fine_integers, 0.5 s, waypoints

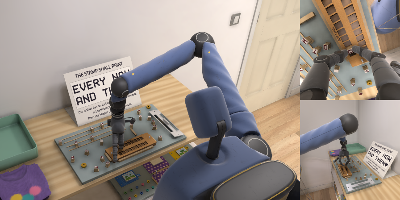R 641 29 66, -3 0 -100, -89 45 2, 65, tips 0 -16 177, 15 15 178, -15 126 155. Base. Camera -498 650 1310, 66 -46 -60, -54 -84 6
64069,2945,6584,16350,-26600,-260,6453,0,-1639,17694,1517,1495,17848,-1517,12632,15544,0,0,0

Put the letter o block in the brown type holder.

64070,2953,6597,16350,-26602,-264,7878,0,-2753,17640,1517,2195,17748,-1517,12648,15568,-14,1,0
